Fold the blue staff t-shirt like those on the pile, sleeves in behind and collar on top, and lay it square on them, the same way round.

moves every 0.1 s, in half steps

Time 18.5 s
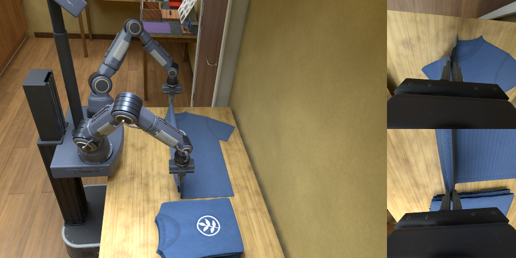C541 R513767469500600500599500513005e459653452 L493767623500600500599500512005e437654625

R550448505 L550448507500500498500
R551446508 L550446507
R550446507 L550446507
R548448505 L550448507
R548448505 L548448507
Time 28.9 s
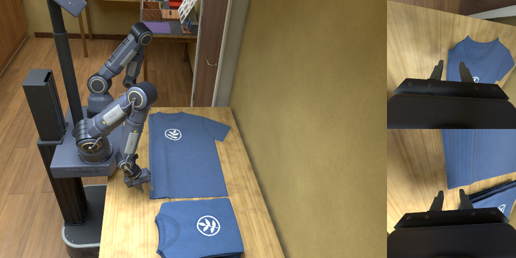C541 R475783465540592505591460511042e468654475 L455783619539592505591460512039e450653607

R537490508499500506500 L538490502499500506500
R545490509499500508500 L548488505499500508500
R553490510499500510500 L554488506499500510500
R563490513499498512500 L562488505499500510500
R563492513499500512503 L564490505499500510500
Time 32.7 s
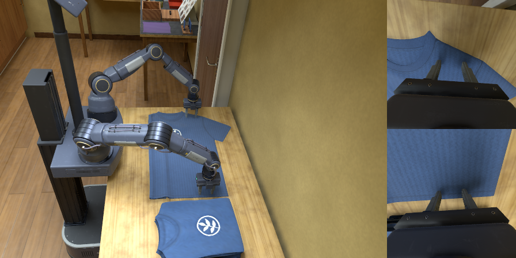C541 R545795475500600500599500513051e486687457 L525795627500600500599500513051e464687627

R500510500 L498510500500500500500
R498510500 L498508500
R498508500498502500497 L496508500
R498510500498502502509 L496510502500500500497
R498498500500500500500 L498498500
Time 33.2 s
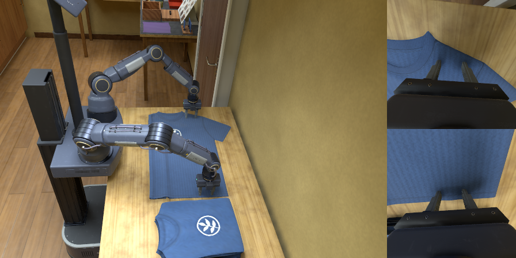C541 R545797475500600499599500512051e487688458 L525797627500600500599500513051e464688627

hold
L498500500500500500509
hold
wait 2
R496500500
R496502500 L498502500
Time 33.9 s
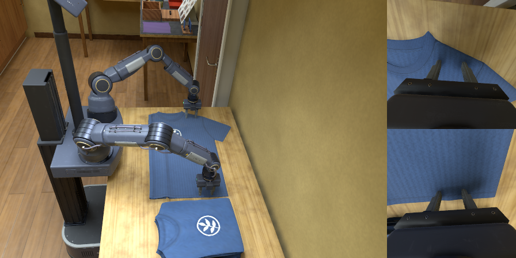C541 R545797475500600500599500512050e487688458 L525797627500600500599500513050e464688627

hold
R498504500 L498502500
L498504500
hold
R496504500500500502497 L496504500500500500496
hold
R494506499500500500492 L494504499500500500492
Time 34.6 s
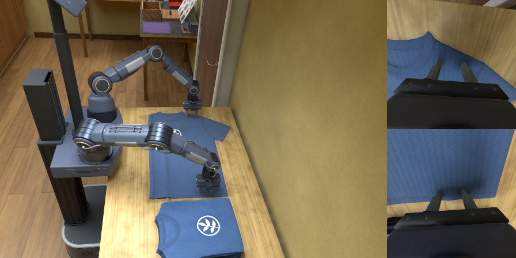C541 R545797475500600500599500512047e487688458 L525797627500600500599500513050e464688627

R492504499 L492506499
R490504499500500500496 L492504499500500500495
L490504499
R492504499500500500496 L492506499500500502496
R492504497 L490504499
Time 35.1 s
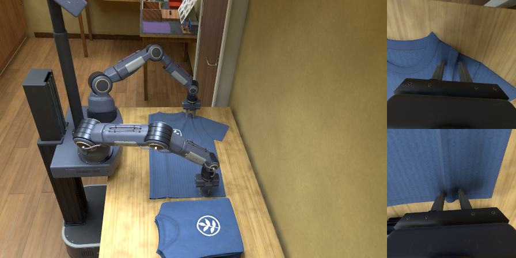C541 R544797475500600500599500513034e486687458 L524797627500600500599500513033e464688628

R492504497500500502496 L492504499500500500496
L492504499
R492504499500500500495 L492504499500500500495
R492504499 L490504499
R492504499500500500496 L490506499500500502496
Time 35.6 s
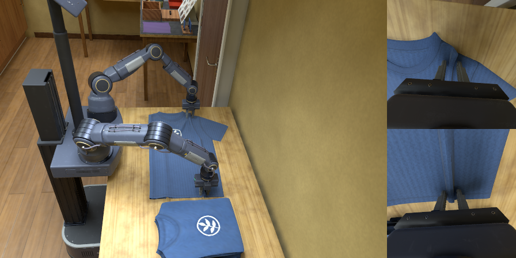C541 R543797475500600500599500513025e486687457 L523797627500600500599500513025e463687628

R492504497
R492504497500500502496 L492504499500500500496
R490504499 L490504499
R492504499500500500495 L490506499502500502495
R492504499 L490506499
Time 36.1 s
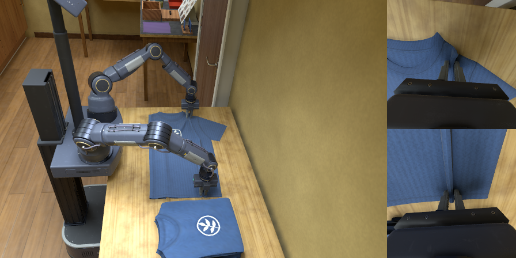C541 R541797475500600500599500512013e486686457 L522797626500600500599500513013e463686628

R492504497500500500497 L492506499500500500496
R492504497 L490506499
R492504499500500500497 L490504499500500502497
R492504499 L490504499500500502500
R492504499 L492506499
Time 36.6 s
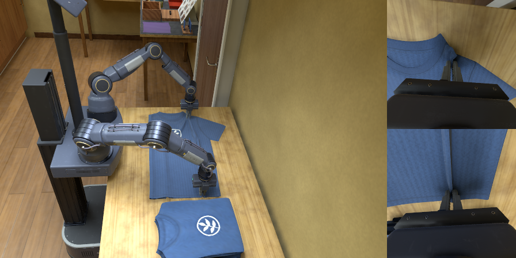C541 R540797475501600500599499512006e485685457 L520797626500600500599500513004e463685628

R492504499 L492506499
R492504497500500502500 L490504499
hold
hold
L494506499
hold
hold
R496504500
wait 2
R494502499 L494502499
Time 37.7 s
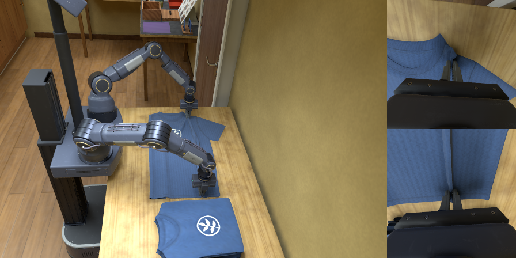C541 R540797475500600500599500512006e485685457 L520797626500600500599500513004e462685628

R492498497 L490498499
R488492497 L488492499
R486484497 L486484500
R484476496500500500495 L482476500
R481470494 L480472498
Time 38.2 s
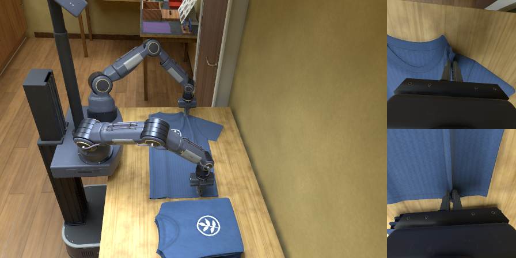C541 R536793474500600500599500512006e483681456 L516793626500600500599500513004e460681629

R475468493 L476468497
R472464495 L472464497
R466460494 L466460496
R462460494 L460460496
R457456491 L456456495
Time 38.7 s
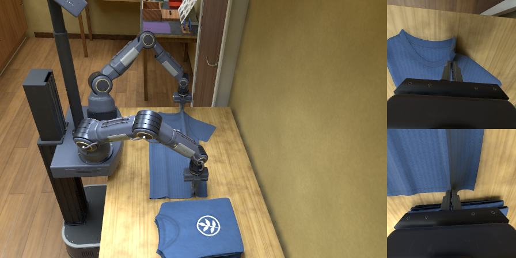C541 R528783472500600500599500512004e476671453 L508783625500600500599500513004e453671629

R453454491 L452454495
R449454490 L448454494
R445454490 L446452494
R443452490 L445452492
R441450490 L441450492
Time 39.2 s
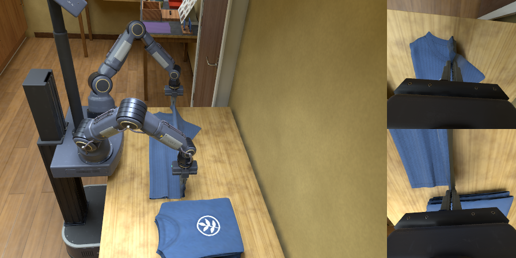C541 R513770470500600500599500512004e463657451 L493770624500600500599500513004e440657628

R441450490 L441448492
R441450492 L443450492
R441450492 L442450494
R443450490 L442450494
R447452492 L445452492
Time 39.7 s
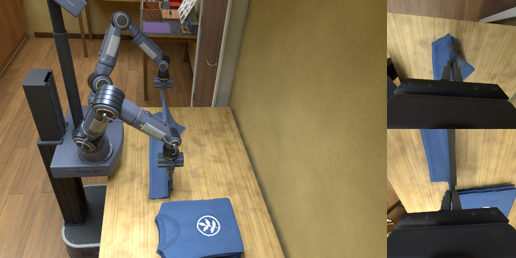C541 R497757468500600500599500512004e445645450 L478757622500600500599500513004e422646624

R447454492 L447454492
R447454490 L449454492
R449458490500498500500 L448456494
R452460493 L452460493
R456462493 L456464493
